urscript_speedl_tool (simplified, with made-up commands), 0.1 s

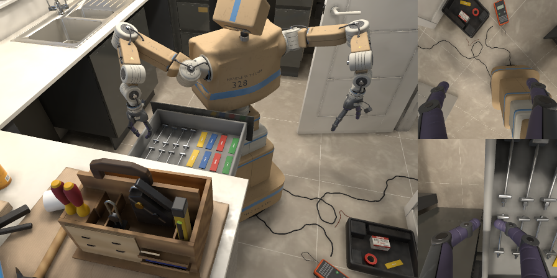R -332 900 960, 0 100 0, 96 0 -28, 22, tips 0 -20 146, 0 19 146. L 573 912 1014, 0 100 0, -88 0 -48, 126, tips 0 75 146, 0 -74 147. Camera 1738, -3 70 72, 100 4 0

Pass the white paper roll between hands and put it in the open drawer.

right: speedl(in_tool([-0.005, -0.003, -0.075, 0.00, 0.00, 0.00]), a=5)
right: rq_move(178)
right: set_thumb([0.000, -0.120, 0.002])
right: set_index([0.000, 0.110, 0.000])
left: speedl(in_tool([0.000, 0.000, 0.000, 0.00, 0.00, 0.00]), a=5)
left: rq_move(0)
left: set_thumb([0.000, 0.000, 0.000])
left: set_index([0.000, 0.000, 0.000])
